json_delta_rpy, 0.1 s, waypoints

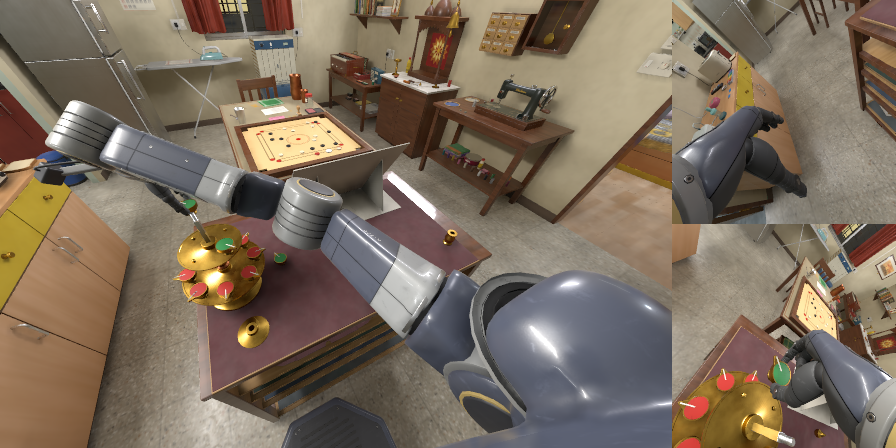R 624 117 1106, -1 -14 -99, 100 -7 0, 21, tips 15 21 124, 15 71 125, 6 45 62, -10 42 56, -22 42 51. L 430 557 983, 0 0 -100, -100 -9 0, 96, tips 15 12 123, 21 -106 124, 4 -106 125, -13 -107 122, -28 -104 102. Base. Head -25 45. Camera 108 -31 1445, 64 -30 -71, -42 -91 0

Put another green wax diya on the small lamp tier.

{"right": {"position": {"x": -41.9, "y": 19.6, "z": -22.5}, "rotation": {"roll": 0.0, "pitch": 0.1, "yaw": -1.7}, "grip": 0.06, "thumb": {"thumb_x": 1.2, "thumb_y": 13.3, "thumb_z": -2.8}, "index": {"index_x": 1.8, "index_y": -13.5, "index_z": -2.9}, "middle": {"middle_x": 0.0, "middle_y": -0.8, "middle_z": 0.5}, "ring": {"ring_x": -0.2, "ring_y": 0.3, "ring_z": -0.3}, "little": {"little_x": 0.8, "little_y": -1.0, "little_z": 0.7}}, "left": {"position": {"x": -0.2, "y": 0.1, "z": 0.0}, "rotation": {"roll": 0.0, "pitch": 0.0, "yaw": -0.4}}, "base": {"forward": 0.0, "left": 0.1, "turn_left": 0.0}, "head": {"pan": 0.5, "tilt": 0.1}}
